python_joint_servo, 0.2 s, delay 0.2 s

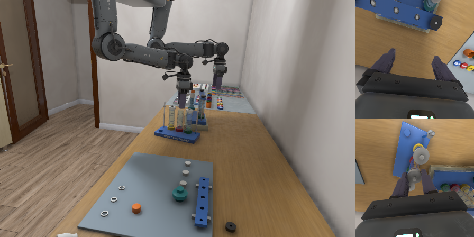R joints -2 1 -66 89 32 -87 1, 219 79 156, 0 0 -100, -54 84 0, 34. L joints -14 -6 25 112 3 -97 -4, 310 386 222, 0 0 -100, -42 91 0, 94. Torso joints 710. Base. Camera 611 -888 428, -37 88 -31, 91 41 6
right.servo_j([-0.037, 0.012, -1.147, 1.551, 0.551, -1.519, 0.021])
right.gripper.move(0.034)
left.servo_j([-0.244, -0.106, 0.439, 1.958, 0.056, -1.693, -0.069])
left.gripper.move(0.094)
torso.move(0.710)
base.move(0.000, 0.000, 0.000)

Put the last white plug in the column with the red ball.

right.servo_j([-0.046, 0.000, -1.129, 1.507, 0.537, -1.489, 0.017])
right.gripper.move(0.000)
